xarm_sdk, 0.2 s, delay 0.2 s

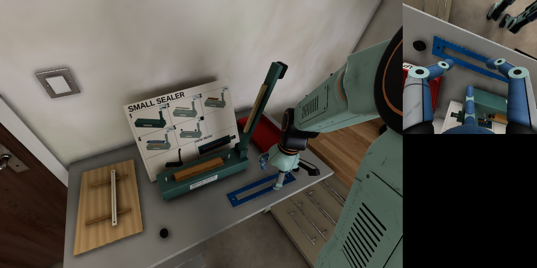R 313 -167 78, 3 -5 -100, 3 100 -5, 68, tips 0 -42 146, 37 21 147, -36 21 146. Base. Camera 49 186 635, 68 -21 -71, -30 -96 0
arm.set_servo_cartesian([313.3, -167.2, 77.6, -176.9, 1.9, 178.1])
arm.set_gripper_position(410)
arm.move_thumb(0.0, -42.2, 146.4)
arm.move_index(36.5, 21.5, 146.7)
arm.move_middle(-36.4, 21.1, 146.4)
base.move(0.0, 0.0, 0.0)

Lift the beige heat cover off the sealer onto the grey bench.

arm.set_servo_cartesian([313.5, -167.0, 89.3, -177.0, 1.7, 178.1])
arm.move_thumb(0.0, -42.6, 146.5)
arm.move_index(36.1, 21.4, 146.7)
arm.move_middle(-36.7, 21.4, 146.4)
base.move(0.0, -0.1, 0.0)
